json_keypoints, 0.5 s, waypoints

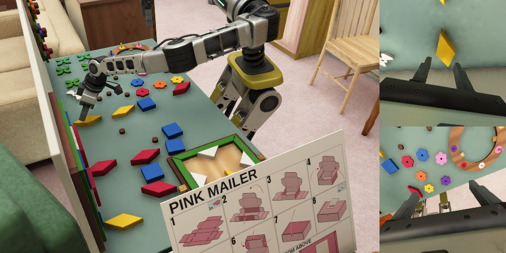R 360 -180 251, 0 0 -100, 0 -100 0, 110. L 652 116 47, 43 -10 -90, 24 97 1, 49. Base. Camera 516 1053 731, -20 -73 -65, -96 26 0
{"right": {"points": [359.5, -179.8, 371.0, 359.5, -114.8, 251.0, 359.5, -244.8, 251.0]}, "left": {"points": [600.1, 128.2, 155.0, 659.7, 149.6, 47.5, 643.5, 82.9, 47.1]}, "base": [0.0, 0.0, 0.000]}

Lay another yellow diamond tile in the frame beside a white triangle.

{"left": {"points": [601.6, 130.4, 139.6, 661.2, 151.8, 32.1, 645.0, 85.2, 31.6]}}
